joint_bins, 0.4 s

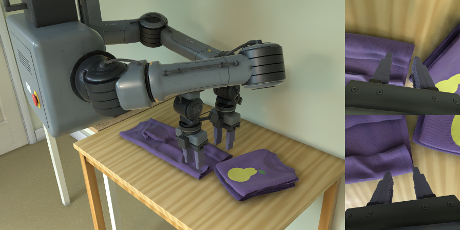R joints 99 35 -120 134 -66 -16 -6, 320 -156 60, 8 1 -100, 19 -98 0, 41. L joints 91 -16 -111 60 -72 14 -2, 463 -127 59, -5 -1 -100, 18 -98 0, 41. Torso joints 527. Base. Camera -242 -996 777, 44 76 -47, 85 -53 -5

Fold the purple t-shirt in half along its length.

117 125 124 120 133 118 122 110 120 126 122 121 133 126 125 112 128 128 128 128
